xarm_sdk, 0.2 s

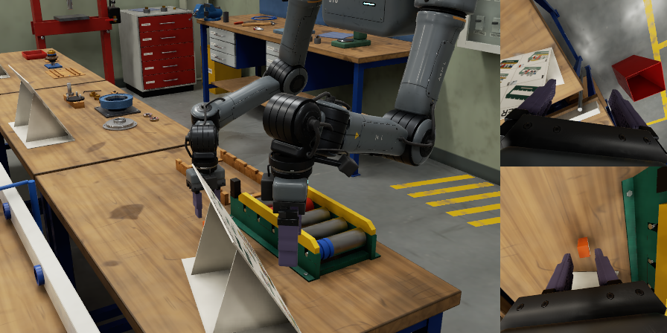R 364 -240 89, 0 0 -100, -100 5 0, 40. L 481 392 324, 0 0 -100, 57 82 0, 94. Base. Camera 924 1123 789, -42 -83 -36, -89 46 -1
right.set_servo_cartesian([364.1, -240.4, 89.0, 179.9, 0.1, -92.7])
right.set_gripper_position(359)
left.set_servo_cartesian([481.4, 392.3, 324.2, -179.9, 0.1, 145.0])
left.set_gripper_position(850)
base.move(0.0, 0.0, 0.0)

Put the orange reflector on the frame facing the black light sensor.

right.set_servo_cartesian([363.9, -240.6, 65.5, 179.9, 0.0, -92.4])
left.set_servo_cartesian([481.7, 392.2, 323.9, -179.9, 0.1, 145.0])
